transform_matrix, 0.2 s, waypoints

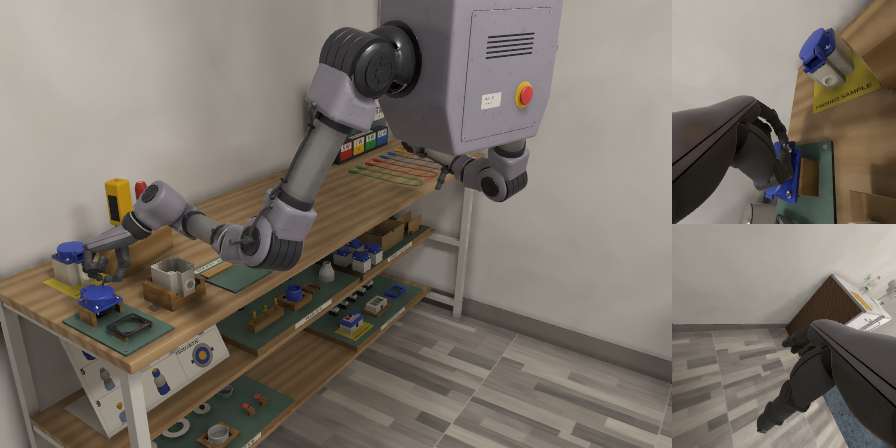R 392 -467 872, 4 -2 -100, -50 -87 0, 96, tips 15 -12 123, 26 105 124, 5 106 125, -16 106 122, -40 102 103. L 468 567 845, -13 32 -94, -64 -75 -16, 0, tips 16 -36 108, 22 -56 109, 5 -43 70, -11 -40 63, -27 -38 57. Base. Camera -721 856 1455, 73 -56 -39, -61 -79 1
right matrix: 0.867 -0.497 0.042 0.392 -0.497 -0.868 -0.025 -0.467 0.049 0.000 -0.999 0.872; gripper: 0.096; thumb: 0.015 -0.012 0.123; index: 0.026 0.105 0.124; middle: 0.005 0.106 0.125; ring: -0.016 0.106 0.122; little: -0.040 0.102 0.103
left matrix: 0.753 -0.644 -0.134 0.468 -0.582 -0.747 0.320 0.567 -0.307 -0.163 -0.938 0.845; gripper: 0.000; thumb: 0.016 -0.036 0.108; index: 0.022 -0.056 0.109; middle: 0.005 -0.043 0.070; ring: -0.011 -0.040 0.063; little: -0.027 -0.038 0.057
base: 0.000 0.000 0.000

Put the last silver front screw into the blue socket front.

left matrix: 0.752 -0.645 -0.133 0.468 -0.583 -0.746 0.322 0.567 -0.307 -0.165 -0.937 0.836; thumb: 0.016 -0.037 0.107; index: 0.022 -0.055 0.109; middle: 0.005 -0.043 0.071; ring: -0.011 -0.040 0.064
